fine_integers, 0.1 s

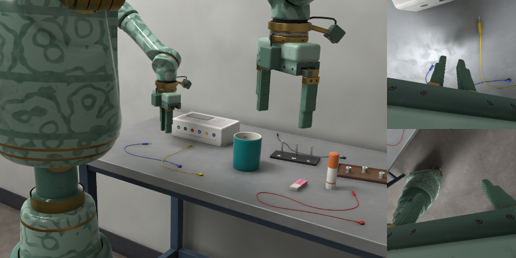R 311 -433 1092, 0 0 -100, 0 -100 0, 110. L 392 256 861, 0 1 -100, 5 -100 -1, 22. Base. Camera -183 -1068 1296, 43 85 -29, 89 -45 2
31122,-43331,109160,-31407,13,15,11000,39228,25568,86118,-31345,-787,16,2163,0,0,0

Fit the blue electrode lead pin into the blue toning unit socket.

31126,-43359,109153,-31416,12,7,11000,35127,28161,86261,-31180,3302,153,2963,5,-1,-1
